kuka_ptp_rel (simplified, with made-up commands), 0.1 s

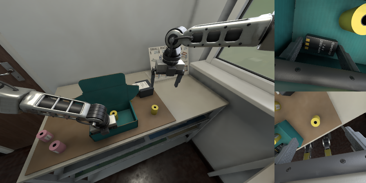R joints 112 29 -114 89 -70 78 -127, 485 -136 238, 0 0 -100, 0 -100 0, 110. L joints 83 42 -119 122 -124 69 -69, 347 162 31, 16 6 -98, 34 -94 0, 79. Torso joints 479. Base. Head 0 43. Camera 123 0 527, 73 0 -68, 0 -100 0

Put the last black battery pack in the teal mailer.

R: PTP_REL {A1 0.02, A2 0.02, A3 0.00, A4 0.06, A5 -0.01, A6 -0.01, A7 0.04}
L: PTP_REL {A1 1.59, A2 0.69, A3 0.78, A4 1.55, A5 1.71, A6 1.18, A7 -0.34}
L: GRIP(84.2)
